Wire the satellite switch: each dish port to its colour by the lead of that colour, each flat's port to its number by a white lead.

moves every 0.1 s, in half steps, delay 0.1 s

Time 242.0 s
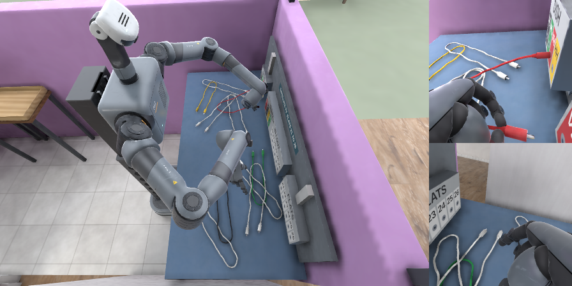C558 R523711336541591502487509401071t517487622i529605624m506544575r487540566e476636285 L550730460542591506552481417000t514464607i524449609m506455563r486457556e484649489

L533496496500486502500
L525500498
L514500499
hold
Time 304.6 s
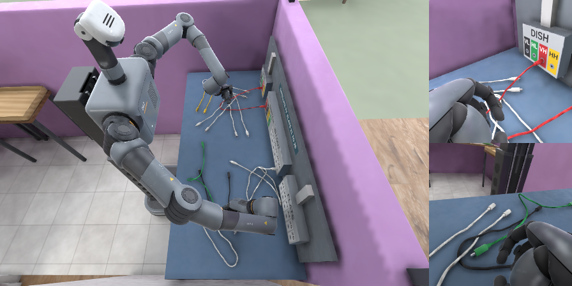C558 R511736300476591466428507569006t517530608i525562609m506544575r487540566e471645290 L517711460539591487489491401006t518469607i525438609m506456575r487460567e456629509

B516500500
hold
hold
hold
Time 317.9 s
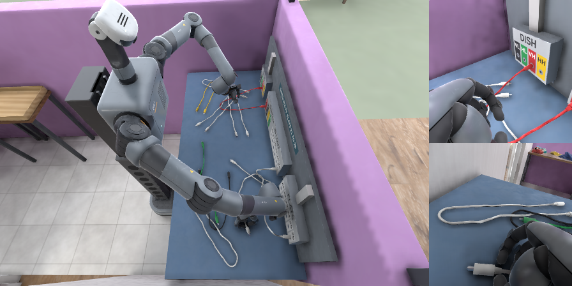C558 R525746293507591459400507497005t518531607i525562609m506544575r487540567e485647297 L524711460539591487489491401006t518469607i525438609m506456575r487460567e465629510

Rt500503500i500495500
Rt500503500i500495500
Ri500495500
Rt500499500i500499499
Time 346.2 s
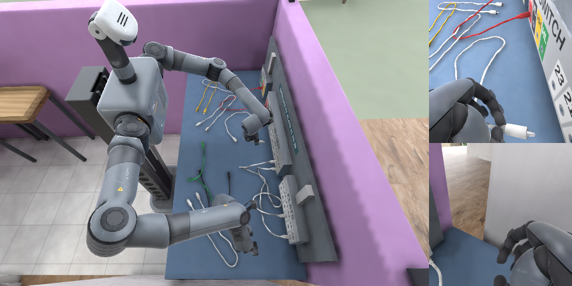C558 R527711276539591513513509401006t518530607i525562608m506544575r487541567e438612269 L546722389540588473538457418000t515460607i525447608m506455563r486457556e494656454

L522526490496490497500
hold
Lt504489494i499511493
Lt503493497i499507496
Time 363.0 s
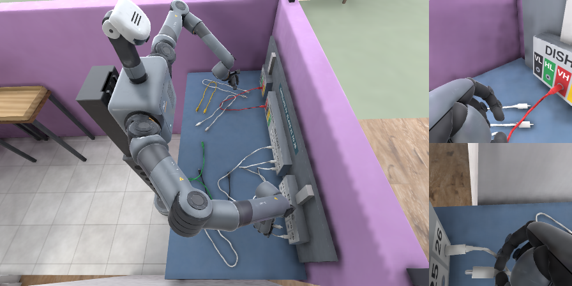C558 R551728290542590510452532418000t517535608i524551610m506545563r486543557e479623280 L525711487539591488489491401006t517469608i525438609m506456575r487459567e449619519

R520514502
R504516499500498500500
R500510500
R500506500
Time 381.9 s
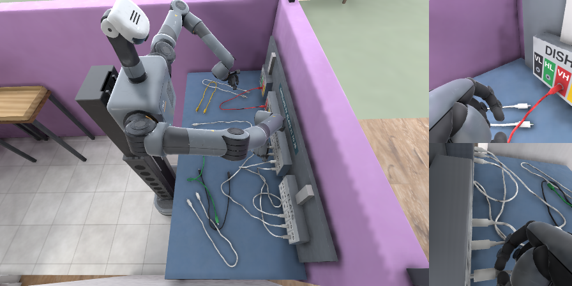C558 R557730377539592508455527415000t515538608i524552610m506545564r486543556e509634334 L524711487539591488489491401006t517469608i525438609m506456575r487459567e449619519

R519500510
R521500510
R519500510
R521500508
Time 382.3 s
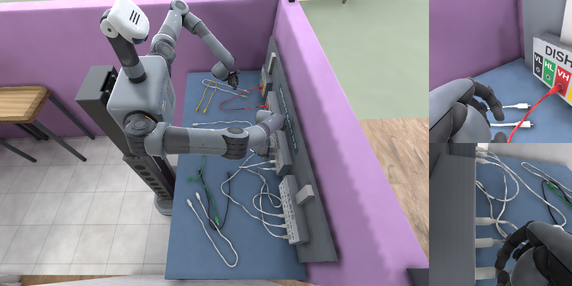C558 R558730377539592508455527415000t515538608i524553610m506545564r486543556e509635336 L524711487539591488489492401006t517469608i525438609m506456575r487459567e449619519

R525498509
R524498511
R522500512
R515502509
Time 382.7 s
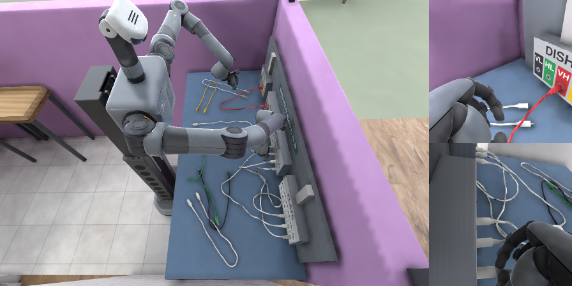C558 R558729377539592508455526415000t515540608i525554610m506545564r486543556e509635337 L524710487539591488489492401006t517469608i525438609m506456575r487459567e449619519

R503502505
R496502501
R489502502
R489502502
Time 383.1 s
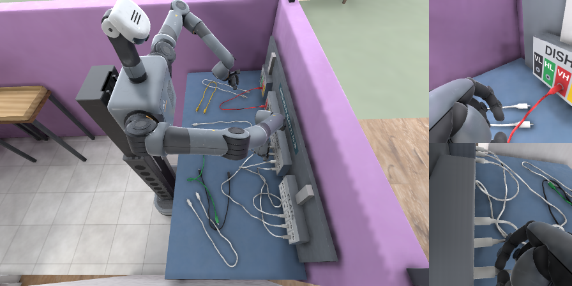C558 R558729377540591508455527415000t515539608i524553610m506545564r486543556e509634335 L525711487539591488489491401006t517469608i525438609m506456575r487459567e449619519

hold
R491500502 L498500498
hold
R493502503
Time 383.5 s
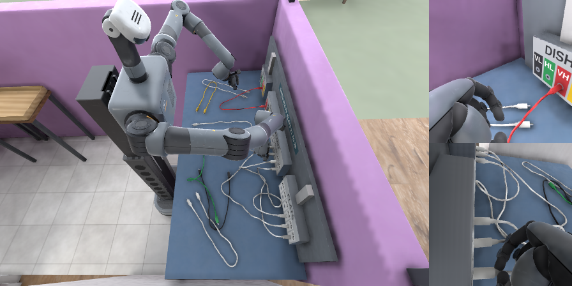C558 R558730377540591509456527415000t515538608i524552610m506545564r486543556e509634335 L525711487539591488489491401006t517469608i525438609m506456575r487459567e449619519

Rt504510494i499490492m500500502r500499502
R496500501t503499498i500502497m500500506r500499505
R498498502t502492501i501511499m500499510r500497507
R493492503t502491501i501512500r500500506 L498502502
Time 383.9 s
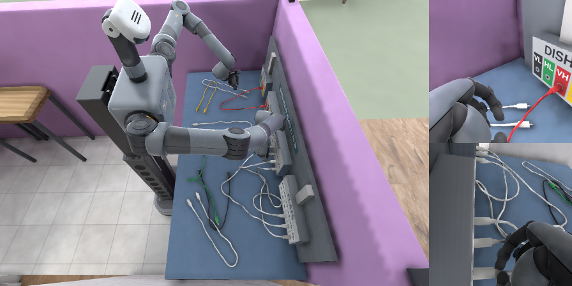C558 R558730377540591509456527415000t516536608i525554608m506544568r487542560e509634335 L525711487539591488489491401006t517469608i525438609m506456575r487459567e449619519

R485476503t501492500i501510501m500500505r500499505 L498502502
R470464507500504500500t500497499i500503500m500500502r500499504
R443468522498520500500
R421478542496540501500t500501500
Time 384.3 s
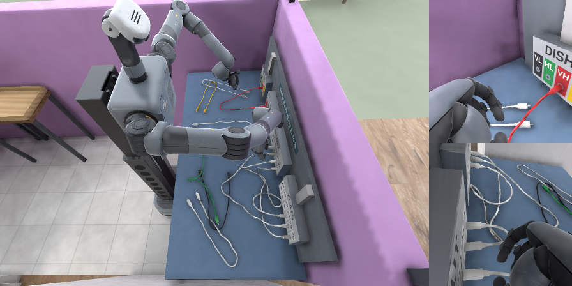C558 R553724378540591507453527416009t517528608i526564609m506544575r487540566e509630333 L525711487539591488489491401006t517469608i525438609m506456575r487459567e449619519

R414488557493554503500
R413494563493564503500
R417502564495568503500
R419504564495568503500
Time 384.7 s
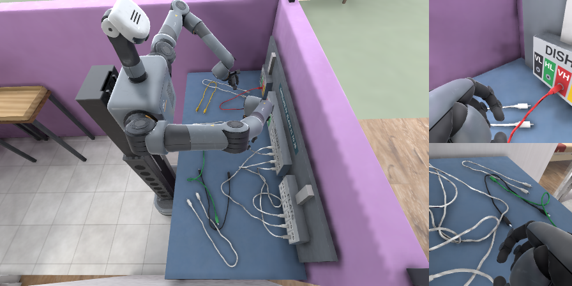C558 R534721390538592487423524441008t517529608i526564609m506544575r487540567e509632340 L525711488539591488489491401006t517469608i525438609m506456575r487459567e449619519

R421506565495568503500
R423506565497566504500
R423508565499568506500
R425510565499568506500
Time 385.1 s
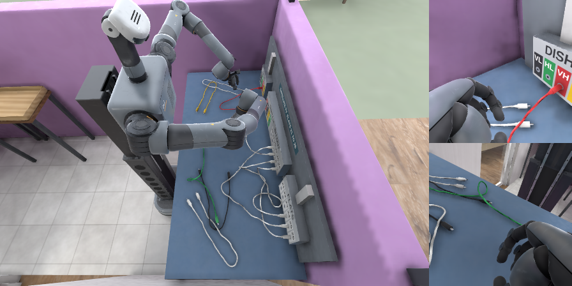C558 R516721403524592468403520485008t517529608i526564609m506544575r487540567e508640349 L525711487539591488489491401006t517469608i525438609m506456575r487459567e449619519

R427514564499568506500
R427514564499568506500
R428514562499568506500
R428516562501568506500
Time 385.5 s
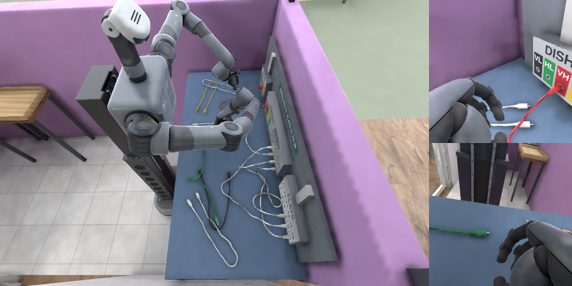C558 R499723417501592460407516534008t517529608i526564609m506544575r487540567e506648351 L525711487539591488489491401006t517469608i525438609m506456575r487459567e449619519

R429520562503568505500
R432520561503570505500
R432522559503570505500
R435526557506570503500
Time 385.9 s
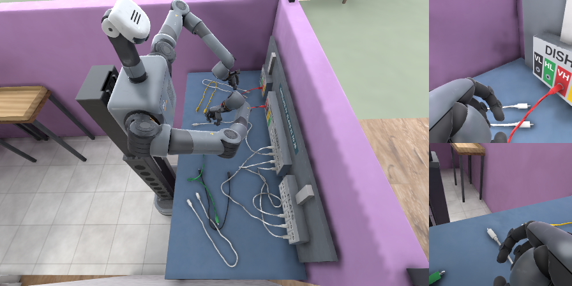C558 R483726430477591466436512576008t517529608i526564609m506544575r487540567e504655348 L525711487539591488489491401006t517469608i525438609m506456575r487459567e449619519

R437530555506568503500
R440534550506564503500e499514486
R454536538506546501500
R471534525504526499500
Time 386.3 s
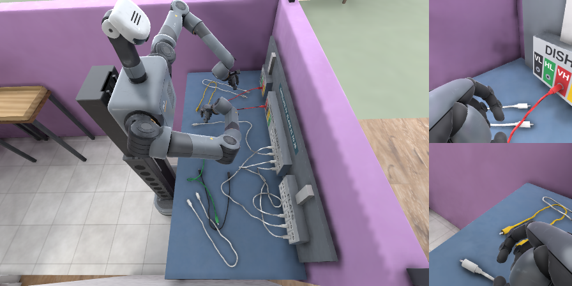C558 R469732442462591483477508597008t517529608i526564609m506544575r487540567e502660344 L524711487539591488489491401006t517469608i525438609m506456575r487459567e449619519

R486522512
hold
hold
hold
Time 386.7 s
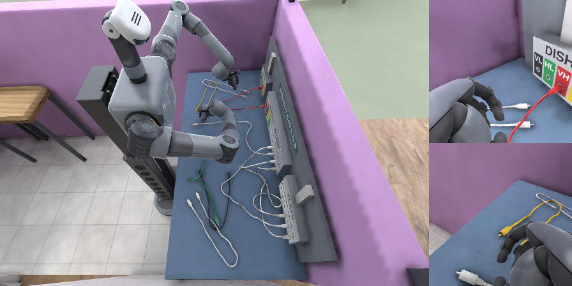C558 R466735445461591487484507599008t517529608i526564609m506544575r487540567e502661346 L525711487539591488489491401006t517469608i525438609m506456575r487459567e449619519

R483518493
R468532486
R468544486500498500500
R480552488
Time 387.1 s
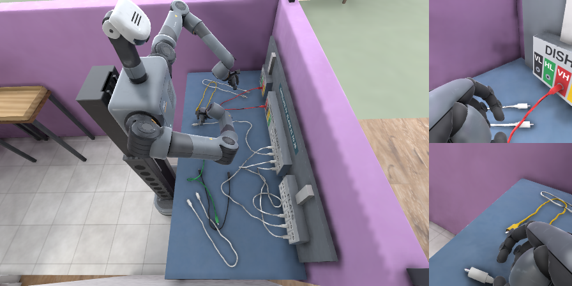C558 R462739443461591487484507598008t517529608i526564609m506544575r487540567e501662345 L525711487539591488489491401006t517469608i525438609m506456575r487459567e449619519

R489542494
R496528497
hold
R500512498i500499500
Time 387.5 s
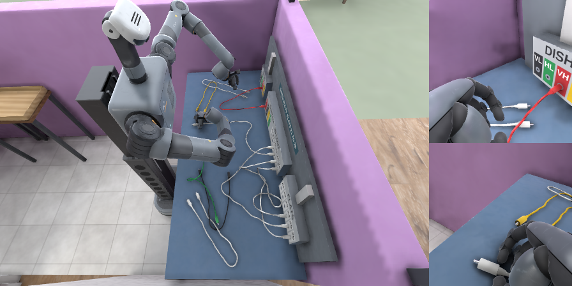C558 R460745442461591487484507598008t518529607i525564608m506544575r487540567e499667345 L525711487539591488489491401006t517469608i525438609m506456575r487459567e449619519

Rt500504499i500495498m500500498r500500498
Rt500509497i499491496m500500497r500500497
Rt501513496i499489495m500500497r500500497
Rt500512496i499491496m500500497r500500497
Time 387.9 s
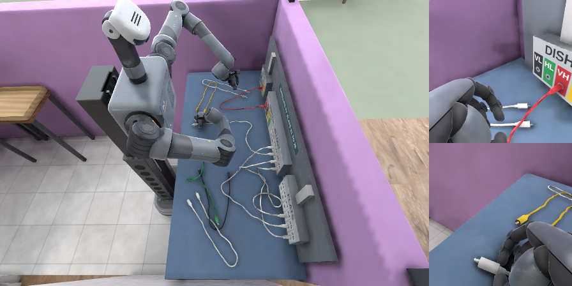C558 R460746442461591487484507598001t519533605i525557606m506544572r487540565e499667345 L525711487539591488489491401006t517469608i525438609m506456575r487459567e449619519

Rt500511497i499492497m500500497r500500497
Ri499492497m500500497r500500497
Rt501509498i499491497m500500497r500500497
Rt501510497i499490496m500500497r500500497
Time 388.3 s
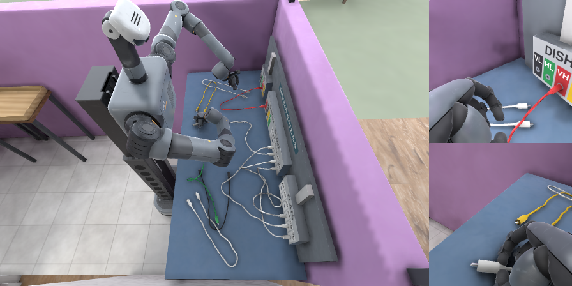C558 R460746442461591487484507598000t518537604i525555606m506544569r487540561e499667345 L525711487539591488489491401006t517469608i525438609m506456575r487459567e449619519

Rt501511497i499490495m500500497
R500506500t501512496i499489494m500500497r500501498
R500488498
R505466495500498500500
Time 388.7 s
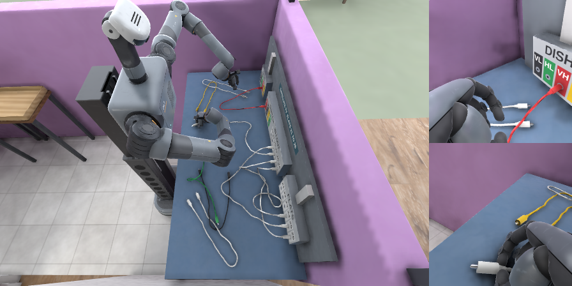C558 R460746442461591487484507598000t517538605i525555607m506544565r487541558e499667345 L525711487539591488489491401006t517469608i525438609m506456575r487459567e449619519

R519444475500490500500t502510496i499489495m500501499r500501499
R534436447498480502500t503511495i499488494
R546444427494466501500t504513494i499487493r500501499
R549458420491454502500i499487492r500501499
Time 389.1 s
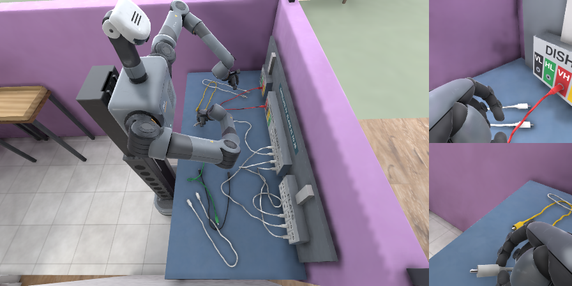C558 R465734434463591482474508596000t516538606i525555608m506545564r487542557e503660340 L525711488539591488489491401006t517469608i525438609m506456575r487459567e449619519

R552466418489448504500
R554474416487448506500
R554478416483448505500
R555480413481448505500
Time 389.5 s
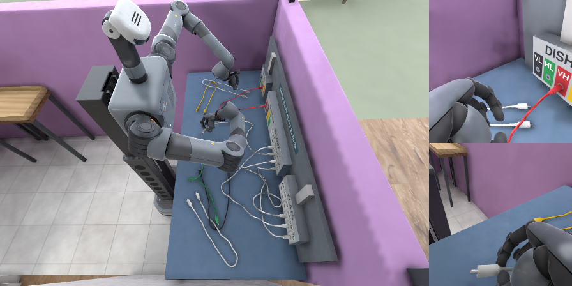C558 R477727416472588463441514579000t516538606i525554608m506545564r486543556e505654334 L525711487539591488489491401006t517469608i525438609m506456575r487459567e449619519

R555482411481448503500
R555486413484448501500
R555490413484448499500
R557490411486448497500
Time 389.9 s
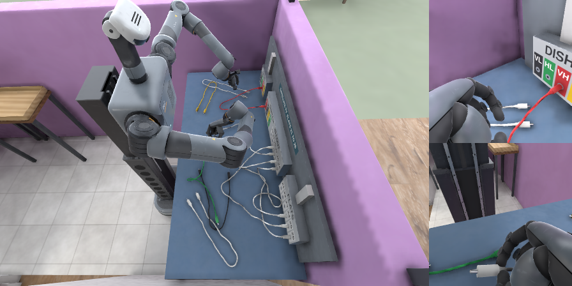C558 R489724396489583445416522550000t516538606i525554608m506545564r486543556e507647334 L525711487539591488489491401006t517469608i525438609m506456575r487459567e449619519

R558492409491448494500
R558492409495448493500
R558494407499446494500
R558496407503446494500
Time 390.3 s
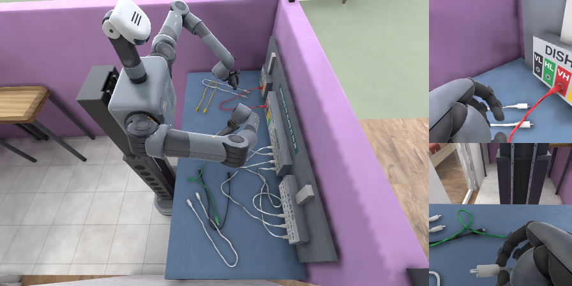C558 R502722377514580442405527514000t516538606i525554608m506545564r486543556e508639331 L525711487539591488489491401006t517469608i525438609m506456575r487459567e449619519

R558498409507446497500
R560498409510446500500
R560500407514444501500
R560500407516444503500
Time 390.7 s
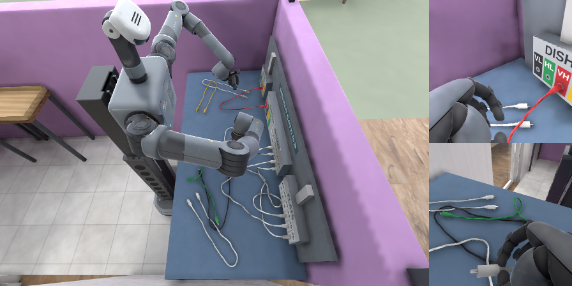C558 R516721359536583458407529478000t516538606i525554608m506545564r486543556e507630319 L525711487539591488489491401006t517469608i525438609m506456575r487459567e449619519

R560502407513444505500
R561504410513444506500
R563508412513444508500
R565510412511446508500
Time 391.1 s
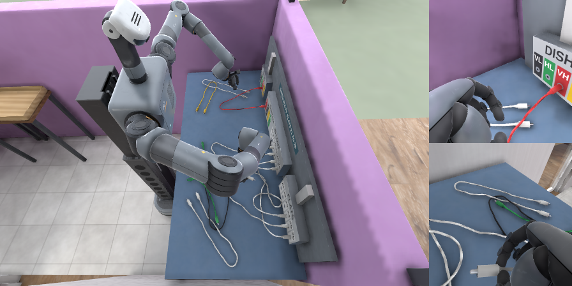C558 R530722340545588485422530445000t516538606i525554608m506545564r486543556e500623303 L525711487539591488489491401006t517469608i525438609m506456575r487459567e449619519

R565516414509446506500
R564520420506448503500
R555524443504466501500
R543524465502486500500
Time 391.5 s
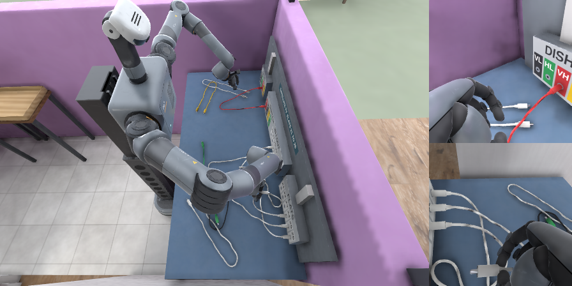C558 R544725323543590507447532422000t516538606i525554608m506545564r486543556e492620292 L525711487539591488489491401006t517469608i525438609m506456575r487459567e449619519

R523518486
R507508497t503512495i499489493
Rt503507497i500492496m500500499
Rt503505498i500494497
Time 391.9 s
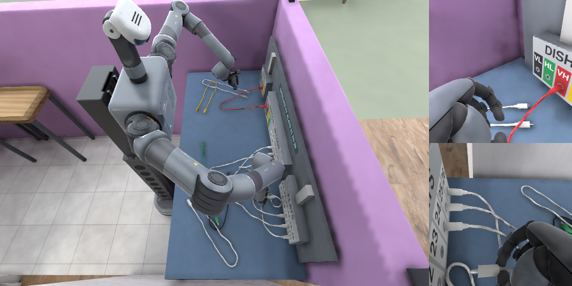C558 R548728321542590509449532420000t515538606i525555608m506545564r486543556e492622291 L525711487539591488489491401006t517469608i525438609m506456575r487459567e449619519

Rt503506498
hold
R510504502500496502500
R528510505501488508500
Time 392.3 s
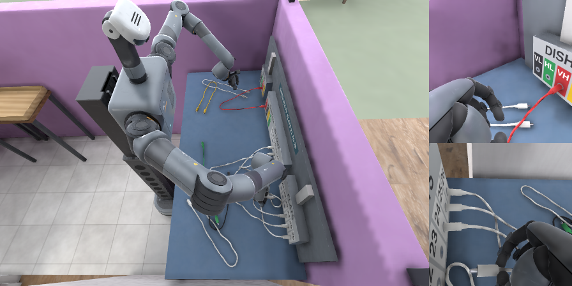C558 R548728321542590509449532420000t516537607i525555609m506545563r486543556e492622291 L525711487539591488489491401006t517469608i525438609m506456575r487459567e449619519

R535510507502488509500
R530506502e512504514
R520508500
R510514500
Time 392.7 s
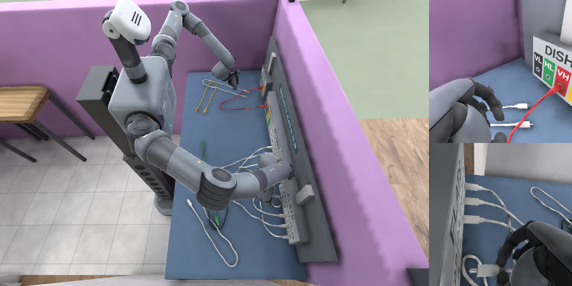C558 R554729322537592513453531417000t516537607i525555609m506545563r486543556e494624294 L525711487539591488489491401006t517469608i525438609m506456575r487459567e449619519

R502516500
R500512498
hold
R500504500
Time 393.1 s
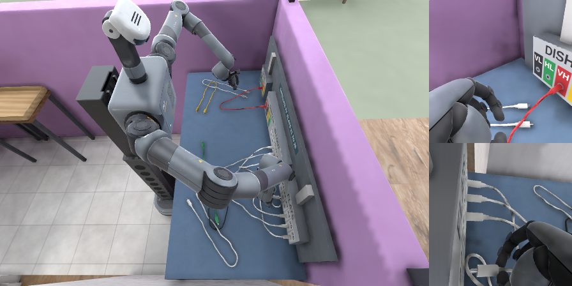C558 R555732322538592513453531417000t516537607i525555609m506545563r486543556e495626296 L525711487539591488489491401006t517469608i525438609m506456575r487459567e449619519

hold
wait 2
R504500501
R506500501
R508502501
